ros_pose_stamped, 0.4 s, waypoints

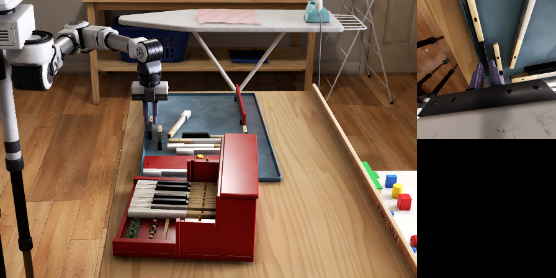R 572 89 54, 0 0 -100, 100 0 0, 14. Base. Camera 654 -1842 843, 5 91 -40, 100 -5 1
pose: {position: {x: 0.5715, y: 0.0891, z: 0.0537}, orientation: {x: -0.708, y: -0.706, z: 0.001, w: 0.002}}
gripper: {position: 0.0143}
base: {forward: 0.0000, left: 0.0000, turn_left: 0.000}

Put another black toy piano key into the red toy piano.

pose: {position: {x: 0.5707, y: 0.0877, z: 0.0356}, orientation: {x: -0.708, y: -0.706, z: 0.001, w: 0.002}}
